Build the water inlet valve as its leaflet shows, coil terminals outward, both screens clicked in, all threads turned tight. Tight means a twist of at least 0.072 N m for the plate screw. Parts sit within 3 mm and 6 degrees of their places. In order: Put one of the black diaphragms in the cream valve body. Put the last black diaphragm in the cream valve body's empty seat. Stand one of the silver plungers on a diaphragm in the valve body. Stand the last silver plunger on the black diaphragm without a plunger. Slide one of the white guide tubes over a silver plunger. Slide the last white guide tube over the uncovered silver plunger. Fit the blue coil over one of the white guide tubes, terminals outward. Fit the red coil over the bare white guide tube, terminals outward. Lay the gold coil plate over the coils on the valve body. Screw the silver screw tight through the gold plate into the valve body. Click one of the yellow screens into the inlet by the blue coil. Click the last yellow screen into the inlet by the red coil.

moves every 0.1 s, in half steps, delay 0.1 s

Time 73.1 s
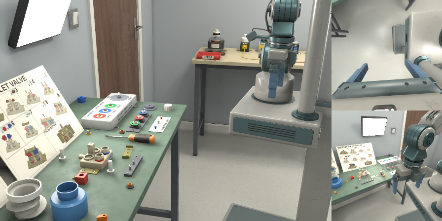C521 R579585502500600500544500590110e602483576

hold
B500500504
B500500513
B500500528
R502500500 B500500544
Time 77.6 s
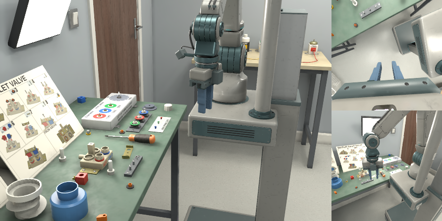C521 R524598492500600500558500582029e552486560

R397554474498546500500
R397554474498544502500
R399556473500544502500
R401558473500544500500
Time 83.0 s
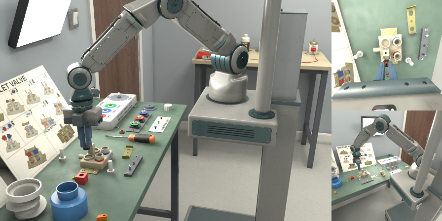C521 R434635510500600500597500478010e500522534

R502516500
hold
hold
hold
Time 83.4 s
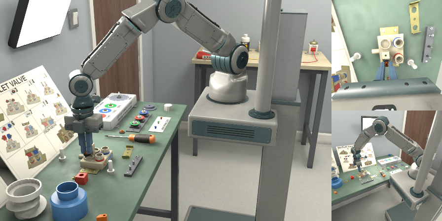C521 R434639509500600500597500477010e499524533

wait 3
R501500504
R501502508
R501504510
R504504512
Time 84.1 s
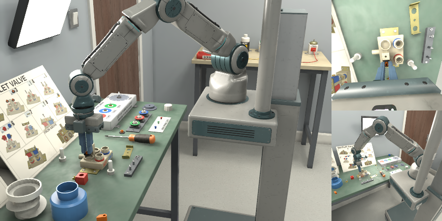C521 R434639510500600500597500477010e499524533

R503506508
R501508504
R500512500
R500512500
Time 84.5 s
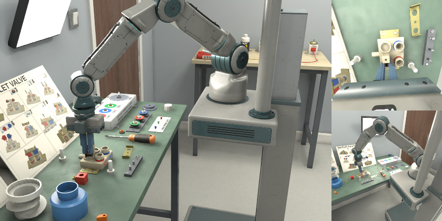C521 R435641512500600500597500477010e499524534

R500512500
R500512502
R500510500
hold
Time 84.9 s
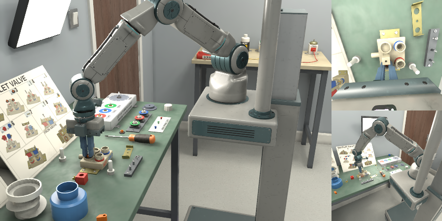C521 R435643512500600500597500477010e498526533

R500502500
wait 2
R500502500500500498510
R500502500500500498509
hold
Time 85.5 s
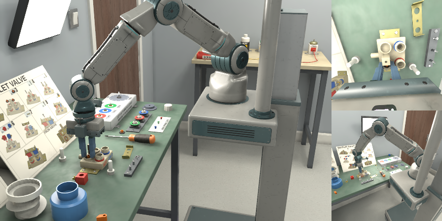C521 R435643512500600500597500477019e498526533

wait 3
R500478500
R500454502500498500500
R501440504500490502500
R506446511500480500500
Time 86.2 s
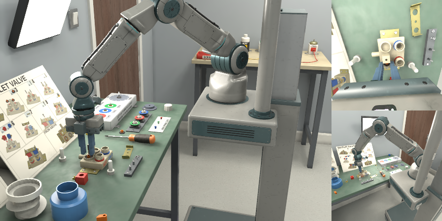C521 R434639511500600500597500478019e499524534

R510456531500464500500
R516466554500448500510
R523478578500434500500
R526490587500424500500
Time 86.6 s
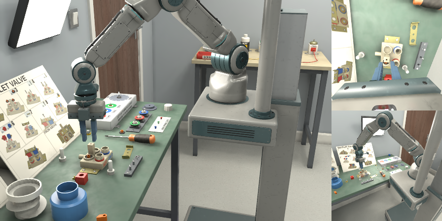C521 R436630517500600500600500501029e502516540

R529498593500418500500
R529502593500412500500
R529506593500408500500
R527510593500406500500
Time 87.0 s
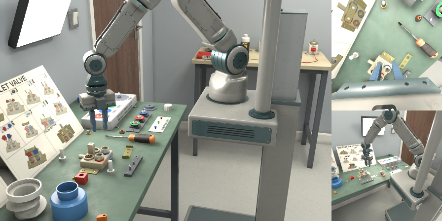C521 R442629535500600500585500553029e502508554

R527514593500406500500
R529518593500406500500
R529522591500406500500
R526524589500410500500
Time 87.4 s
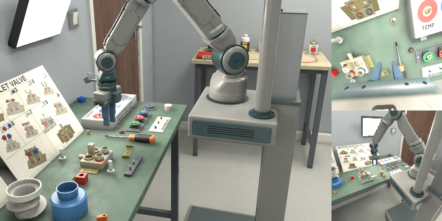C521 R448632554499600500535500594029e501504569

R523526582502414500500
R522528574502420500500
R518532558500428500500
R514532542500440500500
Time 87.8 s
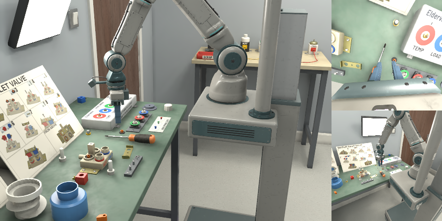C521 R453637570499600500476500597029e499504583

R507528523500456500500
R503522510500472500500
R500514502500486500500
hold
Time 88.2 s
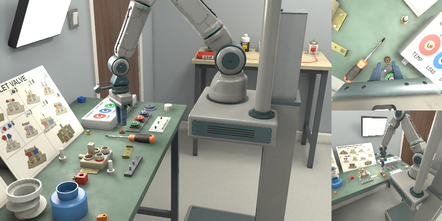C521 R455643576500600500445500584029e496507589

hold
hold
hold
R500474502
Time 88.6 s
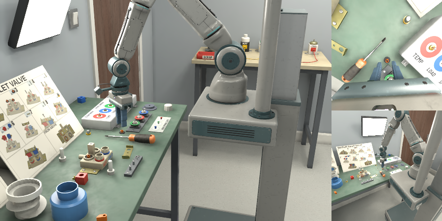C521 R455644576500600500443500582029e496507589

R500446502
R500422502
R502416500
R500420500
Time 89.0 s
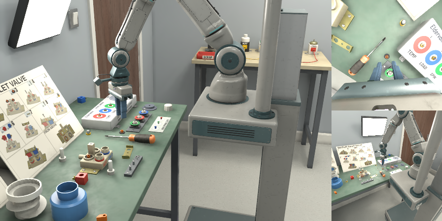C521 R455632576499600500444500583029e502502590

R500432500
R500458500
hold
hold
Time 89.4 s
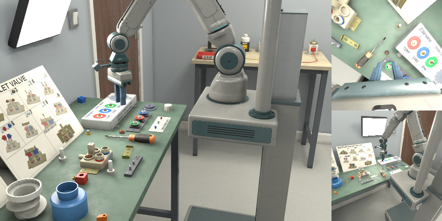C521 R455621576500600500444500583029e511496591

hold
hold
R500520500
R500542500
R500568500
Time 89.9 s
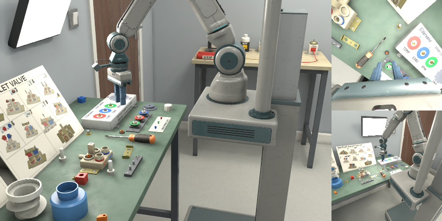C521 R455622576499600500444500583029e511496591

R500580500
R500578500
R500564500502500500500
R500544500
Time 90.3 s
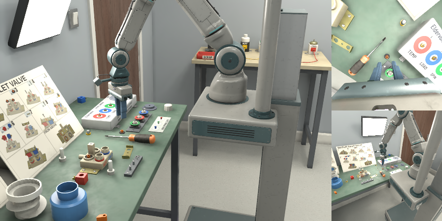C521 R455637576500600500444500583029e500503590

R500528500
R500514502
hold
hold
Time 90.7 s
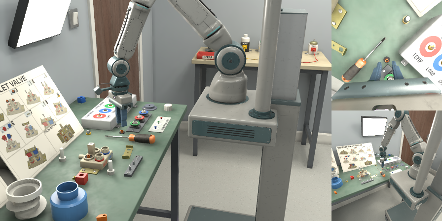C521 R455643576500600501444499583029e496507589

hold
hold
R500512500500500500491
R500522500
R500530500
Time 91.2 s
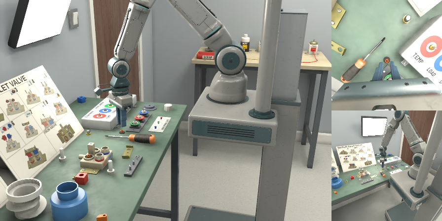C521 R455645576500600501444499583020e495508589

R498526500
R500522500
R498516500
hold
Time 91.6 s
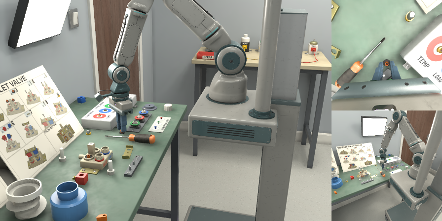C521 R455650576500600501444499583020e491511588

hold
hold
R502500500500500500480
hold
hold
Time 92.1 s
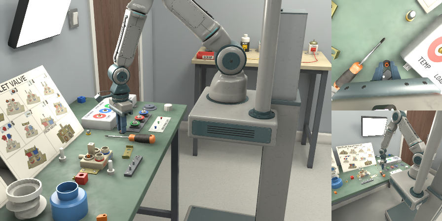C521 R455651576500600501444499583020e491512587

hold
hold
hold
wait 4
R500480502
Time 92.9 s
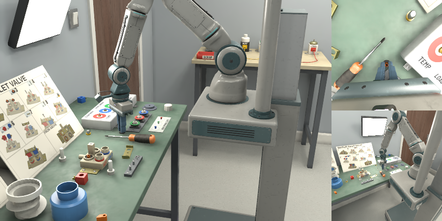C521 R455651576500600501444499583010e491512587

R500460502
R500446500500498500500
R499448492500494498500
R490452469500486500500
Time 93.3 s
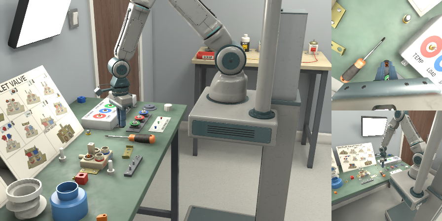C521 R455643576500600501443499582010e495508589

R480456446498478500500
R473460419498470500500
R469466405500466500500
R466472398500462500500
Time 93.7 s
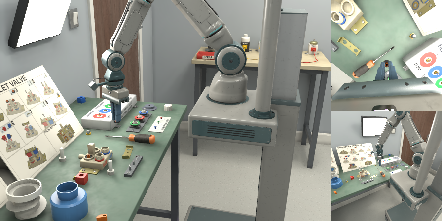C521 R451634565500600500430500572010e499504587

R467478395500460500500
R465482396498460500500
R465486396498462500500
R468494401498464500500
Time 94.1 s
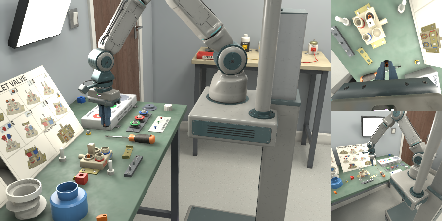C521 R444630543500600500413500550010e495507579

R472500411500466500500
R478510430500468500500
R483520448500474500500
R492536473498484500500
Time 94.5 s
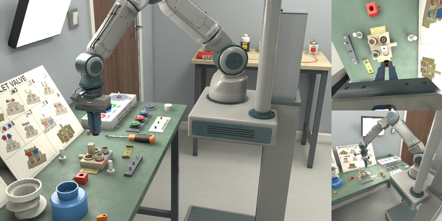C521 R438631527501600500404501528010e489514572

R497544490
R500540500
R500528500
R500514500
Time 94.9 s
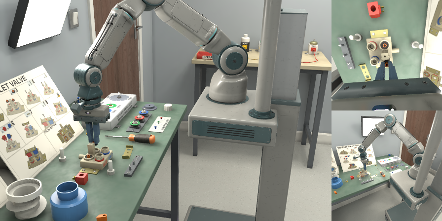C521 R438638525501600499403501524010e485520570

hold
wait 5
R500500500
R501504496
R501508494
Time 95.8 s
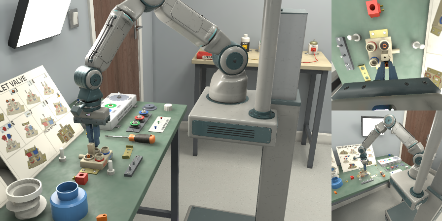C521 R438640525500600499403501524010e485521569

R499510494
R500510498
R500512500
R502514502
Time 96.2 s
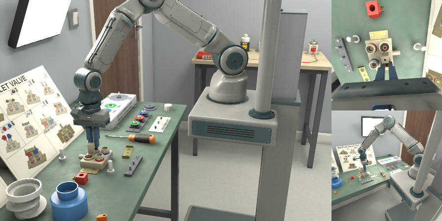C521 R437641524500600499403501524010e484522568

R500512500
R500500500
hold
hold
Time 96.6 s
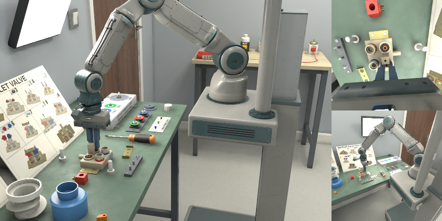C521 R438642523500600499403500524010e484522568

hold
hold
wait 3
R502500502
R502506502
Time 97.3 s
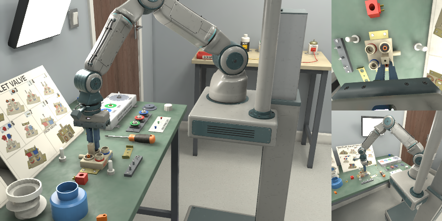C521 R438642523500600499403501524010e484522568

R500510502
R500500500
hold
hold
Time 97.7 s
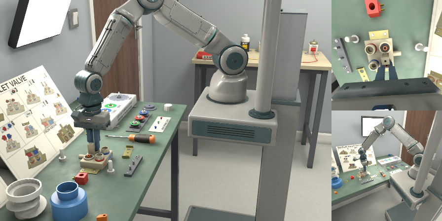C521 R438643523500600499403501524010e483523568

hold
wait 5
R500502500
R500508500
R500512500
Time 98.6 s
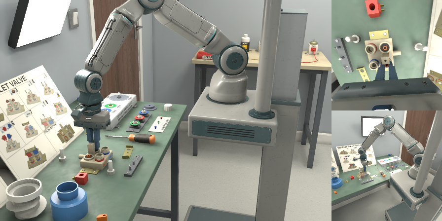C521 R438642523500600499403501524010e484522568

hold
hold
R500500500
hold
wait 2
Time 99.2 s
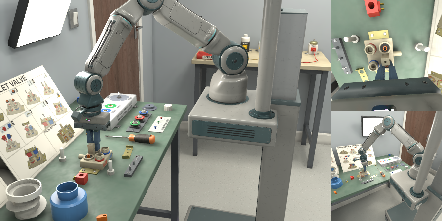C521 R438644523500600499403501524010e483523567

hold
hold
R500500500500498500510
R500500500500498500509
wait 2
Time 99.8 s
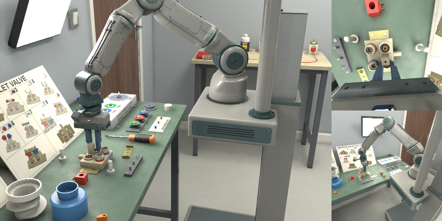C521 R438644523500600499403501523019e483523567

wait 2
R500478500
R500456500
R504440497
R511442492
R535456477
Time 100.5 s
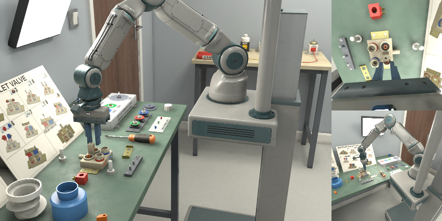C521 R438637523500600499403500523019e486519569

R561474459
R583496442
R592512433502500500506
R592524435
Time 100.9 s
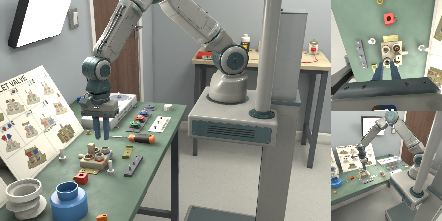C521 R448631516500600499403500524019e492513565

R587530440
R570534452
R553534462
R531532478
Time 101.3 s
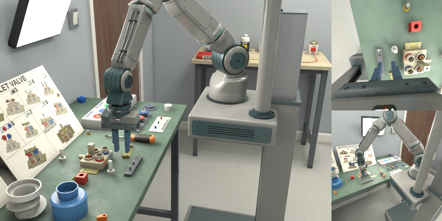C521 R465636503500600500403500523025e496513554

R515526490
R506514497
R502504500500500502500
hold
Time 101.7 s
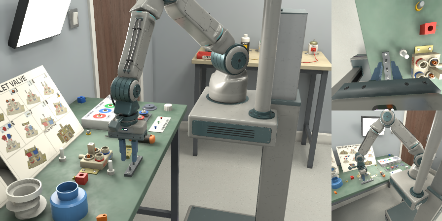C521 R469642500501600500403500523025e496515550

hold
hold
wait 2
R500512500500500500491
R500524500
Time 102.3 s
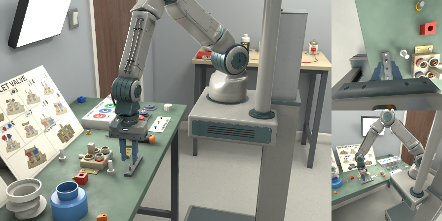C521 R470642500500600500403499523025e497515550

R500532500
R498530500
R500524500
R500516500
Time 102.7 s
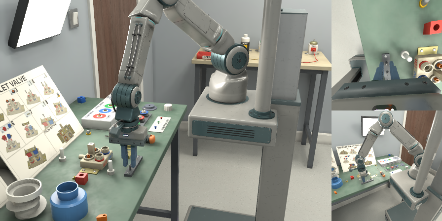C521 R469647500500600501403500524016e495518547

R500508502
hold
R500500500
R500500500498500500484
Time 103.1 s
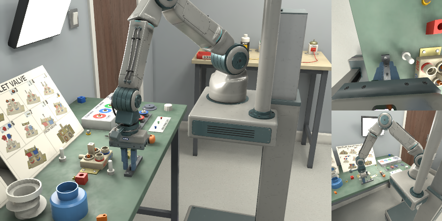C521 R469649501500600501403499523016e494519547

hold
hold
R498500500
hold
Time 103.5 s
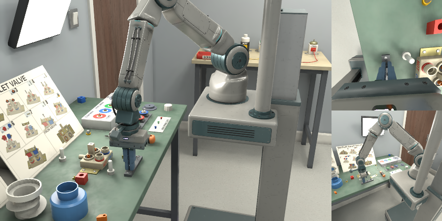C521 R470649500500600500403500523005e494519547

hold
R498476502
R493450505
R474426518
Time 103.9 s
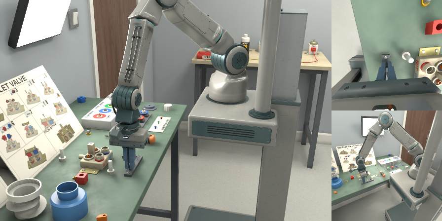C521 R469647500500600500403500523005e494518547

R454418535
R430426550502500498500
R415440560
R408460565
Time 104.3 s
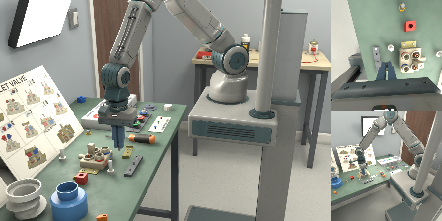C521 R459631508500600500403500523005e496511558

R408476567
R418496562
R432514550
R458534530
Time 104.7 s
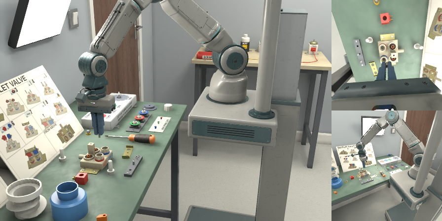C521 R442628521501600500403500524005e492513568

R480548513
R494546503
R498534500
R502516500
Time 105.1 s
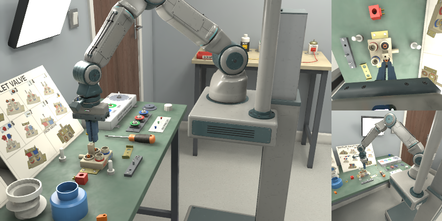C521 R437636524500600500403500523005e486519568

hold
R500500500
hold
hold
hold
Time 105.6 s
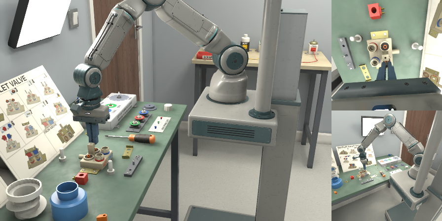C521 R437638524500600500403500523005e486520568

hold
R502502502
R502504502
R502506500
R500510500
R500512500
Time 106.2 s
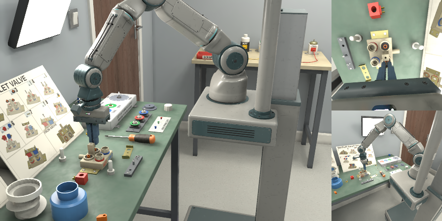C521 R438638524500600500403500523005e485520568

R500512500
R500512500
R500512502
hold
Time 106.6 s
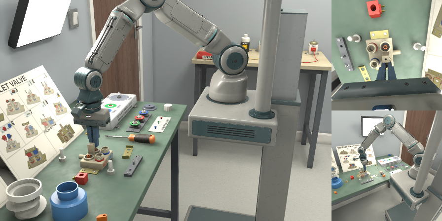C521 R438641524500600500403500523005e485521567

hold
hold
hold
R500500500500500500513
